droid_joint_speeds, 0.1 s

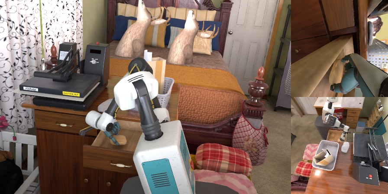R joints -7 135 138 91 -90 123, 342 -429 43, -60 -14 -79, 23 -97 0, 51, tips 16 4 125, 17 97 125, 6 45 63, -11 43 56, -22 42 51. Torso joints 89. Camera 33 913 829, 12 -92 -36, -99 -16 7

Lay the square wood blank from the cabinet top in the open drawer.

[-0.24, -0.06, -0.05, -0.17, 0.07, 0.12, 0.62, 0.000, 0.000, 0.000, 0.000, 0.000, 0.000, 0.000, 0.000, 0.000, 0.000, 0.000, 0.000, 0.000, 0.000, 0.000, 0.000]
